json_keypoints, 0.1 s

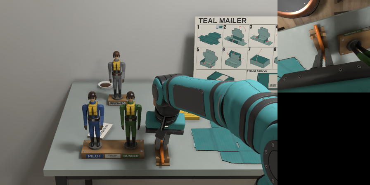R 409 -152 27, 22 -9 -97, 65 76 7, 10. Base. Camera -282 534 718, 67 -58 -46, -65 -76 0
{"arm": {"points": [382.8, -140.6, 143.7, 399.2, -163.1, 26.0, 418.4, -140.7, 28.1]}, "base": [0.0, 0.0, 0.000]}

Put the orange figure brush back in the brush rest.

{"arm": {"points": [383.1, -140.2, 141.3, 402.5, -159.0, 24.0, 415.5, -143.9, 25.4]}, "base": [-0.1, 0.0, 0.000]}
